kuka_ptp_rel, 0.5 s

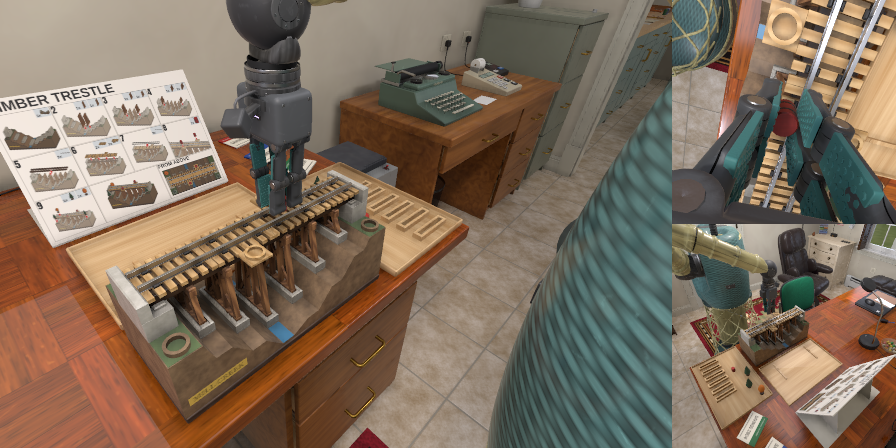R joints 129 12 64 118 -60 -62 -11, 520 117 247, 0 0 -100, 98 17 0, 16. Torso joints 588. Base. Camera 111 330 525, 64 -50 -58, -59 -81 4

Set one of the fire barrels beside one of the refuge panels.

PTP_REL {A1 -1.09, A2 -6.58, A3 0.97, A4 -1.59, A5 -0.39, A6 2.07, A7 4.28}
GRIP(10.5)
SET_torso({t1 -1.3})
